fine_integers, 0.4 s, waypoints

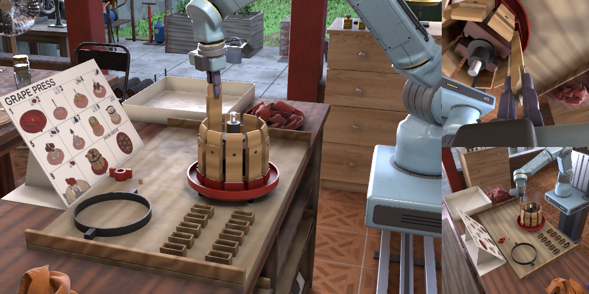R 568 81 254, -6 -8 -100, 81 -59 0, 8. Base. Camera 167 1302 621, 28 -88 -37, -95 -30 0
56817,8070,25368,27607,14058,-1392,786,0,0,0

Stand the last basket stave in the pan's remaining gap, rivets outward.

56769,7969,20424,27581,14073,-1358,0,0,1,0
